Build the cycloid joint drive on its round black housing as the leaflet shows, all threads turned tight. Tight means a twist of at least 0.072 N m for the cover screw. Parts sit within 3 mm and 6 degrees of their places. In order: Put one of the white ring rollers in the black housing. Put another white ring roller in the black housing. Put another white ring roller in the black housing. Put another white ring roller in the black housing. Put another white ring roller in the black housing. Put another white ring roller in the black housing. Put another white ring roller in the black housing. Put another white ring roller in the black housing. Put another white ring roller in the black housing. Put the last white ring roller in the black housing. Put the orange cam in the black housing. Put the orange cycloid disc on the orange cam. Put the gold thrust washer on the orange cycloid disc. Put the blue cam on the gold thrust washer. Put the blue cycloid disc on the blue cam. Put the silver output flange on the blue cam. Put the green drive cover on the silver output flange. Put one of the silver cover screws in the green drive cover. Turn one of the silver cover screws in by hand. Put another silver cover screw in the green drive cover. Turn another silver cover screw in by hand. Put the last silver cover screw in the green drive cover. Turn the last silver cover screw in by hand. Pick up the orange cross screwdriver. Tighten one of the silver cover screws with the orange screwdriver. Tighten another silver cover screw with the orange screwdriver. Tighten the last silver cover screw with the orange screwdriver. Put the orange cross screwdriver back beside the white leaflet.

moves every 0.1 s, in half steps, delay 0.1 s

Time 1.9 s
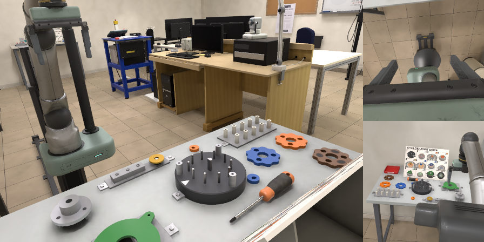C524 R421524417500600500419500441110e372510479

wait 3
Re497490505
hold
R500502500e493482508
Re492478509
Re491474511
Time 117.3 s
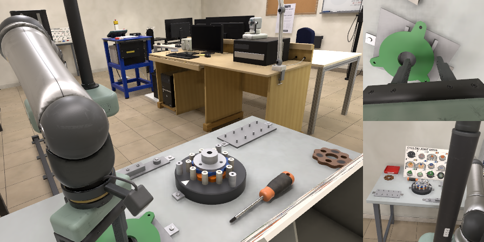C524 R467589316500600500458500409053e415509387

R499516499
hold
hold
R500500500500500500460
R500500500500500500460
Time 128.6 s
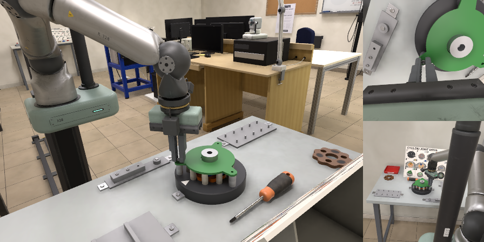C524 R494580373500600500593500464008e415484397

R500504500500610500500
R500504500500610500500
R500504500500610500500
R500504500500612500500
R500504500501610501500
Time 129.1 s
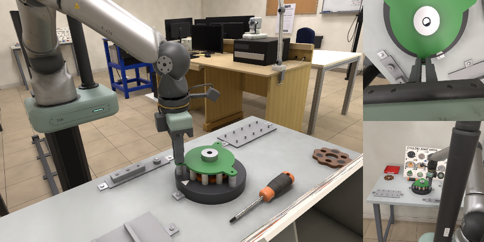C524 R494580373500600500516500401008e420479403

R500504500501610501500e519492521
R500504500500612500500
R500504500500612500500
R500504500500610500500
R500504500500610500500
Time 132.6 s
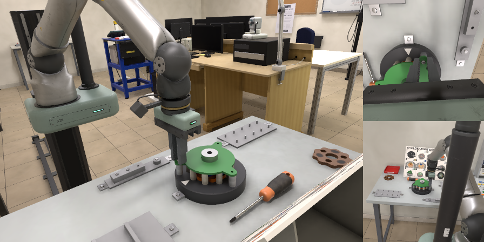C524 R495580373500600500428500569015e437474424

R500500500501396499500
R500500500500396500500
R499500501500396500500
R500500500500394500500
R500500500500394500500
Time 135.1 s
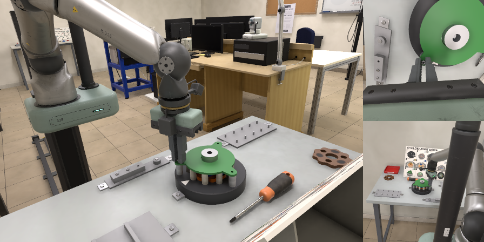C524 R494580373500600500583500444008e418481400

R500500500500602500500
R500500500500606500500
R499500501500604500500
R499500501500604500500
R499500501501604501500
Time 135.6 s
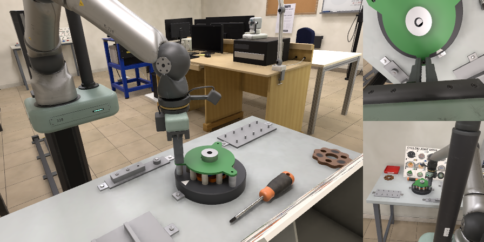C524 R495580373501600500491500400008e424476408

R499500501501606501500e517494519
R499500501501604501500
R499500501501604501500
R499500501500604500500
R499500501500606500500
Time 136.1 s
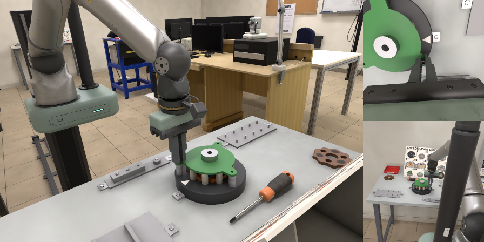C524 R494580373501600500411500454008e429474415

R499500501501606501500
R499500501501604501500
R499500501500604500500
R499500501499606501500
R499500501501604501500
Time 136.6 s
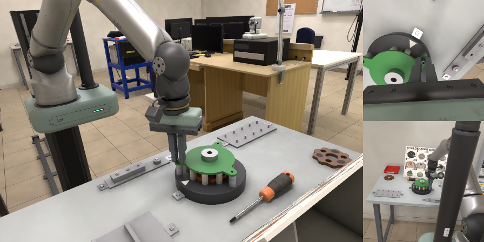C524 R494580373500600500414500551008e435473422

R500500503500604500500
R501500501500604500500e517502522
R501500501500604500500
R500500500500606500500
R500500500500606500500
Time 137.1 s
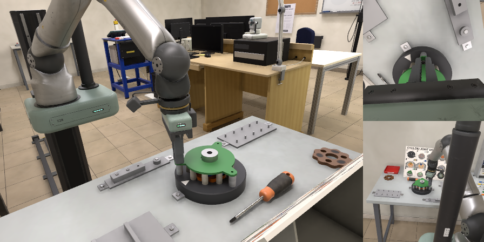C524 R494580373500600500496500600008e441474429

R500500500500604500500
R500500500500596500500
R500500500499560501500
hold
R500500500500502500500
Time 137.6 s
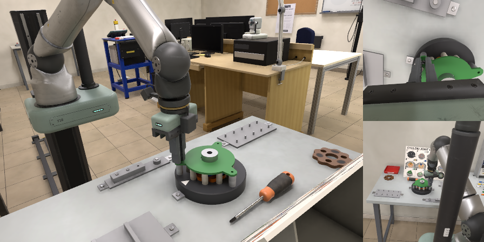C524 R494580373500600500559500581008e445475434

hold
R500500500500500500510
R500500500500500500507
hold
hold
R500500500500492500500
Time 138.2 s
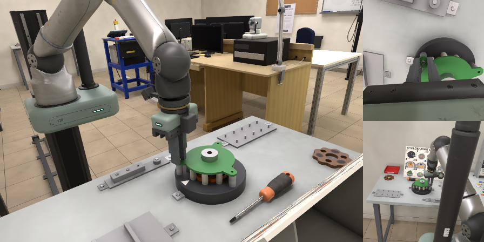C524 R494580373500600500559500581015e445475434

R500500500500456500500
R500500500500416500500
R500500500500398500500
R500500500500396500500
R500500500501396501500e474494469
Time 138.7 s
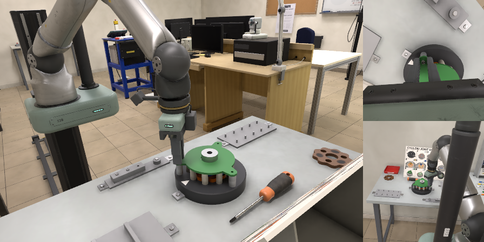C524 R494580373500600500500500600015e441474429

R500500500501396501500
R500500500500394500500
R500500500500394500500
R500498500501396499500
R500500500501396499500
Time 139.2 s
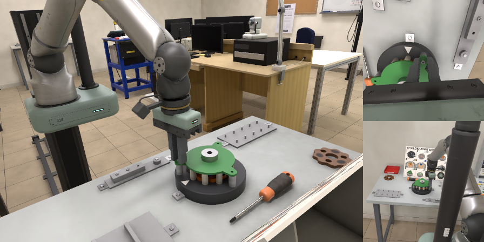C524 R494580374500600500421500562015e436473423

R500500500500394500500
R500500500500396500500
R500500500500396500500
R500500500500396500500
R500500500500396500500
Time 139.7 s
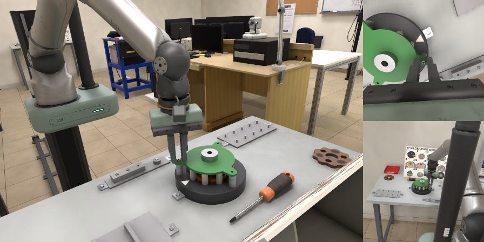C524 R494580373500600500409500458015e429474415

R500500500500394500500
R500502500500394500500e477512469
R500502500500396500500
R499500499500396500500
R500500500500396500500
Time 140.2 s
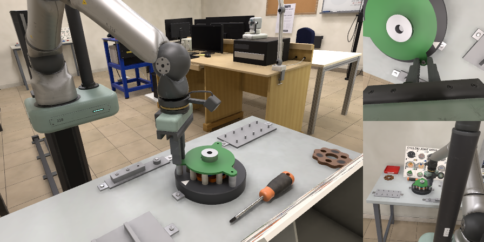C524 R494580373500600500477500403015e424476409

R501500501500396500500
R500500500500396500500
R500500500500396500500
R500500500500402500500
R500500500500438500500e485512483
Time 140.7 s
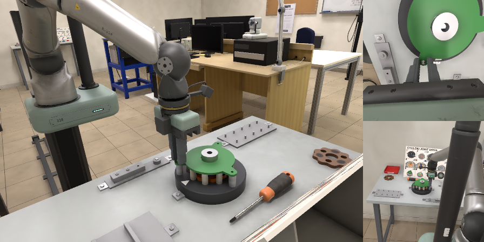C524 R494580373500600500569500428015e420480402

hold
hold
R500500500500500500485
R500500500
hold
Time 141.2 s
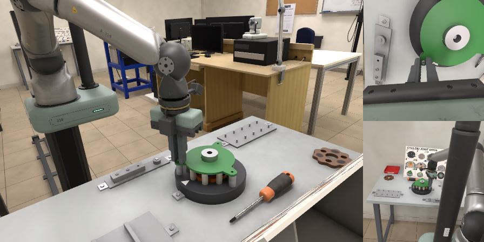C524 R494580373500600500586500450008e418482400

hold
R500500500500508500500
R500500500500546500500
R500500500500584500500
R500500500499600501500
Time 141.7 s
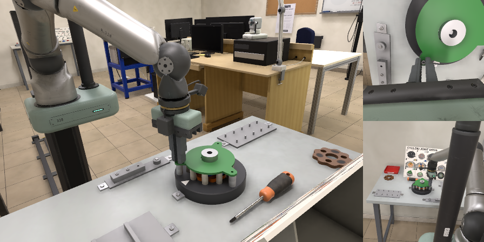C524 R494580373500600500572500430008e419481401

R500500500499604501500
R499500501500606500500
R499500501500606500500
R499500501500604500500e516490521
R499500501501604501500
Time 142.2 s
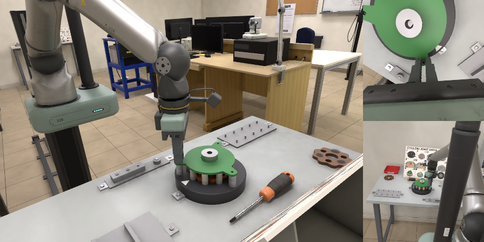C524 R494580373500600500481500402008e424476408

R499500501501604501500
R499500501500606500500
R499500501500606500500
R499500501501604501500
R499500501501604501500
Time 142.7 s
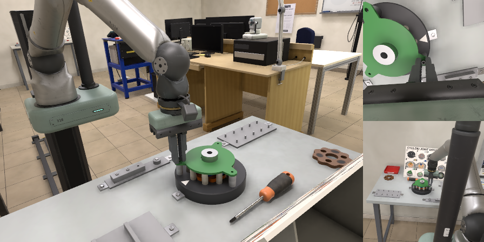C524 R494580373501600500407501464008e429474415

R499500501500606503500
R499500501499606501500
R499500501500604500500
R499500501500604500500e517500519
R499500501501604501500
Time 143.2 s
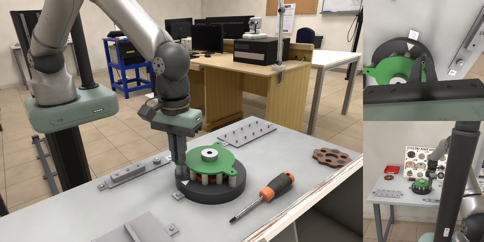C524 R494580373500600500419500559008e435473422

R500500500501604501500
R500500500500604500500
R500500500499604501500
R500500500499606501500
R500500500500606500500
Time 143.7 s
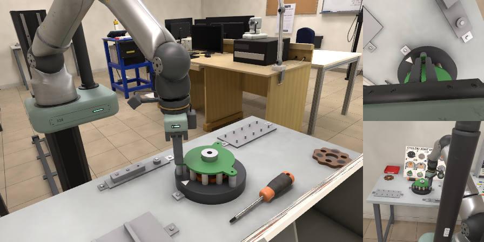C524 R494580373500600500506500600008e441474429

R500500500500598500500
R500498500499560501500
R500498500499520501500
hold
hold
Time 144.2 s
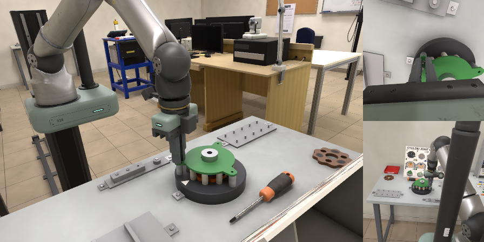C524 R494580373500600500559500581008e445475434

hold
hold
R500496500
hold
hold
R500496500500500500510
R500498500500500500507
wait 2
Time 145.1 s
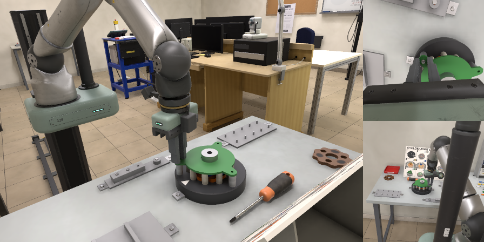C524 R494580373500600500559500581015e445475434

R499502501500476500500
R499500501500434500500
R500500500501406499500
R500500500501396499500
R500500500500394500500e474494469
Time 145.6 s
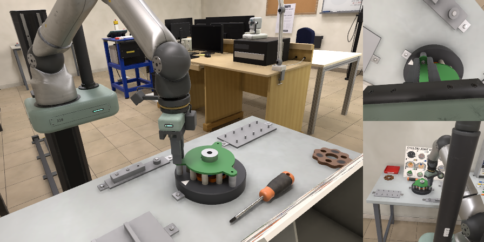C524 R494580373500600500500500600015e441474429

R500500500500394500500
R501500499500396500500
R500500500500396500500
R500500500500396500500
R500500500500396500500
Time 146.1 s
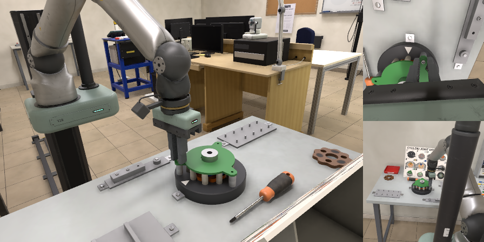C524 R494580373500600500422500562015e436473423

R500500500500394500500
R500500500501394501500
R500500500501396501500
R500500500501396499500
R500500500501396499500
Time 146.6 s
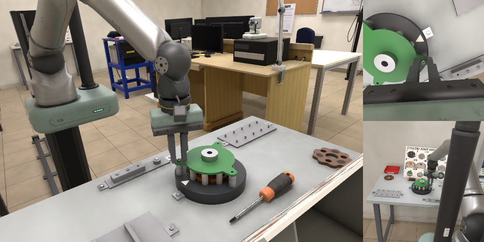C524 R494580373500600500409500458015e430474415

R500500500500396500500e477508469
R501502501500394500500
R500500500500394500500
R500500500500394500500
R500500500500396500500
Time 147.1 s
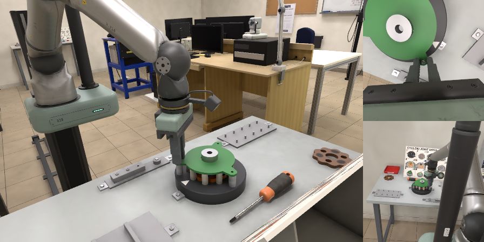C524 R494580373500600500487500401015e424476408

R499502499500396500500
R500500500500396500500
R499500501500396500500
R500500500500396500500
R500500500500418500500e483516478
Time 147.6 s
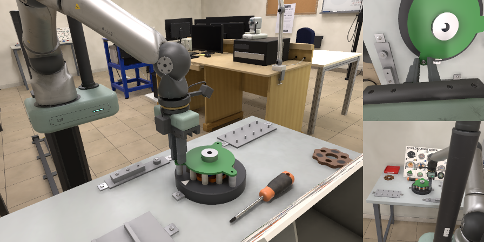C524 R494580373500600500569500428015e420479403

R500500500500460500500
hold
hold
R500500500500502500485
hold
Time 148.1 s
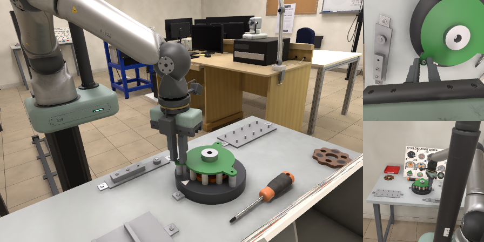C524 R494580373500600500586500450015e418481400

hold
hold
R500500500500524500500
R500500500500566500500
R500500500500594500500
R500500500500604500500
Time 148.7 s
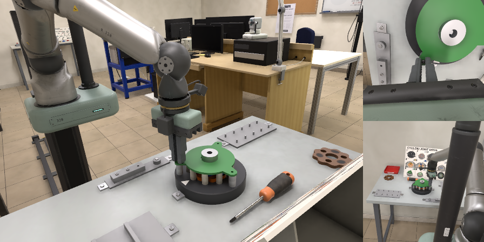C524 R494580373500600500565500424008e420479403

R500500500500606500500
R500500500500606500500
R500500500500604500500
R500500500500604500500
R500500500500606500500e517492522
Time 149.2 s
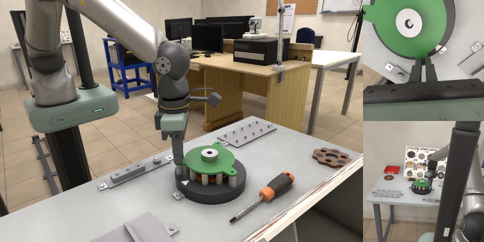C524 R494580373500600500481500402008e424476409

R500500500500606500500
R500500500500604500500
R500500500501604501500
R500500500501604501500
R500500500499604501500
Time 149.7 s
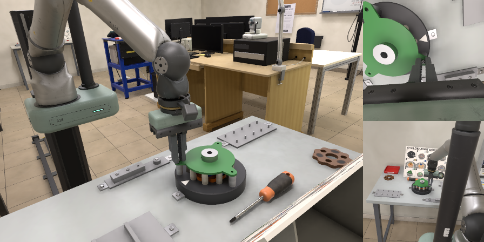C524 R494580373500600500407500464008e430474415

R500500500499604501500
R500500500500606500500
R500500500500606500500
R500500500499604501500e516500521
R500500500499604501500
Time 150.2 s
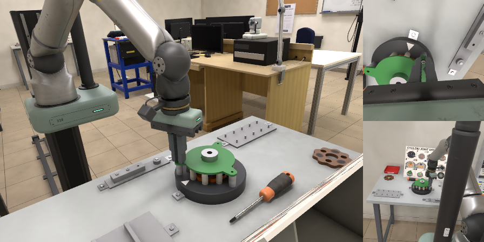C524 R494580373500600500425500567008e437473424

R500500500500604500500
R499500501500604500500
R499500501500606500500
R499500501499606501500
R499500501499604501500
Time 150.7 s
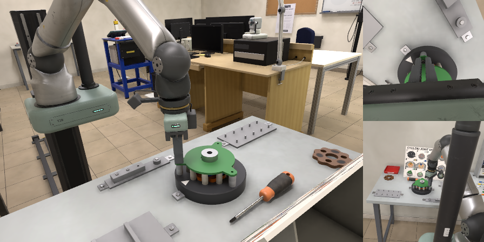C524 R494580373500600500516500599008e442474431

R499500501500580500500
R499500501500538500500
hold
hold
R499500501501500501510
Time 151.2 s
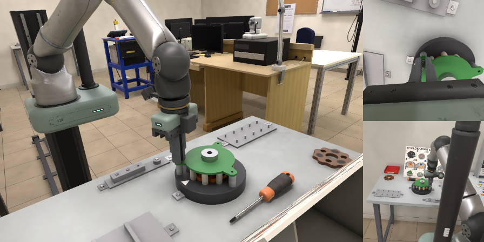C524 R494580373500600500559500581008e445475433

R499500501501500501507
R500500500500490500500
R500500500500454500500
R500500500500416500500
R500500497500398500500
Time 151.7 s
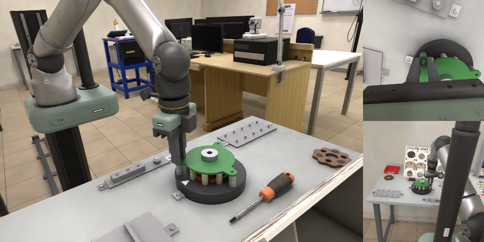C524 R494580374500600500547500588015e444475432

R500500500500394500500
R500500500500394500500
R500500500500396500500
R500500500500396500500
R500500500500396500500e474498469
